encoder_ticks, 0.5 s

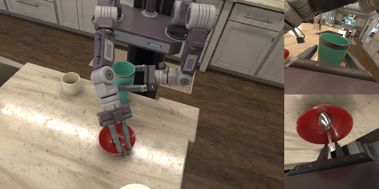R joints -20 77 42 49 25 -64, 688 125 990, 52 52 -68, -70 71 0, 26. L joints 15 59 121 90 80 0, 412 15 1050, 25 -95 -17, -97 -25 0, 110. Torso joints 761. Camera 1097 228 1712, -68 -12 -72, -28 95 11
1824,2919,2531,2605,2327,1323,26,2217,2716,3425,3067,2958,2052,110,761

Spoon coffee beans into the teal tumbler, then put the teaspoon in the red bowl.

1838,2781,2746,2764,2294,1142,26,2338,2720,3408,2944,2961,2065,110,761
